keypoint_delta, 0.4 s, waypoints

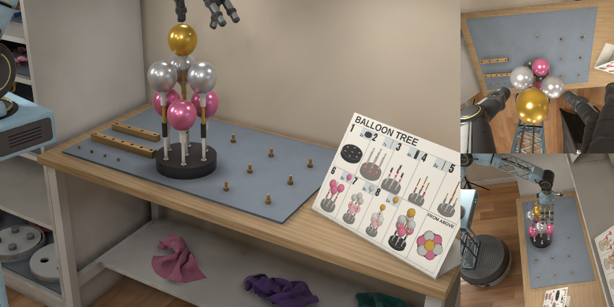R -98 427 1842, 0 100 0, 77 0 -64, 105, tips 0 -65 176, 30 124 157, 0 63 178, -30 125 157. Camera 910, 0 43 90, 100 0 0

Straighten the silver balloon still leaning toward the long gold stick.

R475543538465499431526500536t500500500i500500500m500500500r500500500
